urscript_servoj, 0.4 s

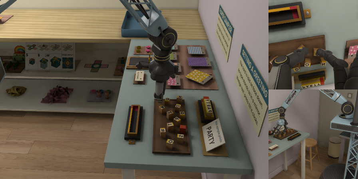R joints -11 52 9 92 -6 34 -47, 763 245 65, 3 8 -100, 37 93 9, 22, tips 0 -26 175, 30 124 157, 0 20 177, -30 124 157. Torso joints 574. Base. Camera 570 -680 731, 7 82 -56, 99 -10 -3
servoj([-0.1956, 0.9062, 0.1646, 1.5991, -0.1061, 0.5909, -0.8121])
rq_move(217)
set_thumb([0.000, -0.026, 0.175])
set_index([0.030, 0.124, 0.157])
set_middle([0.000, 0.020, 0.177])
set_ring([-0.030, 0.124, 0.157])
set_torso([0.574])
set_base([0.000, 0.000, 0.0000])

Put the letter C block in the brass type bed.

servoj([-0.1991, 0.9340, 0.1654, 1.5333, -0.0954, 0.6241, -0.7970])
rq_move(207)
set_thumb([0.000, -0.027, 0.176])
set_index([0.030, 0.125, 0.157])
set_middle([0.000, 0.025, 0.178])
set_ring([-0.030, 0.125, 0.157])
